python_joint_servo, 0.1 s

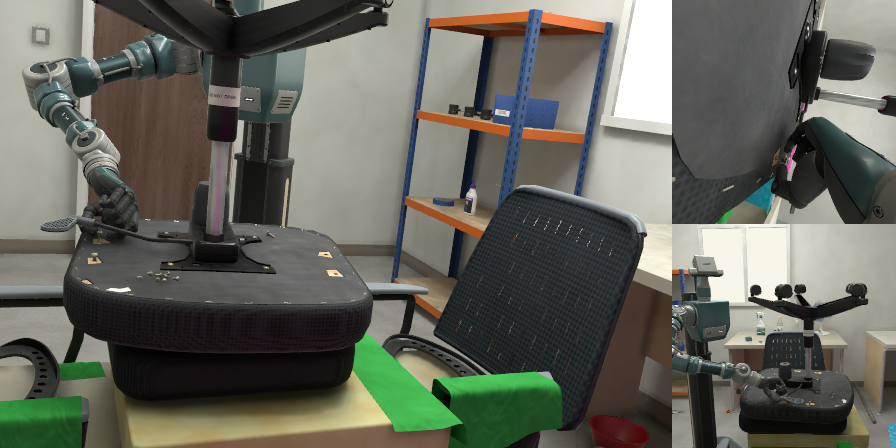R joints 68 33 -98 94 21 -16 -14, 605 66 828, 80 15 -58, -18 98 -1, 9, tips 17 30 106, 18 64 107, 6 44 74, -10 40 66, -22 39 59. Torso joints 671. Camera 1526 888 1144, -91 -37 -21, -40 91 11
arm.servo_j([1.187, 0.568, -1.706, 1.646, 0.369, -0.278, -0.248])
arm.gripper.move(0.009)
arm.move_thumb(0.017, 0.030, 0.106)
arm.move_index(0.018, 0.064, 0.107)
arm.move_middle(0.006, 0.044, 0.074)
arm.move_ring(-0.010, 0.040, 0.066)
arm.move_little(-0.022, 0.039, 0.059)
torso.move(0.671)

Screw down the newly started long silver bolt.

arm.servo_j([1.197, 0.590, -1.704, 1.688, 0.372, -0.299, -0.245])
arm.move_index(0.017, 0.064, 0.107)
arm.move_middle(0.006, 0.044, 0.075)
arm.move_little(-0.021, 0.039, 0.059)
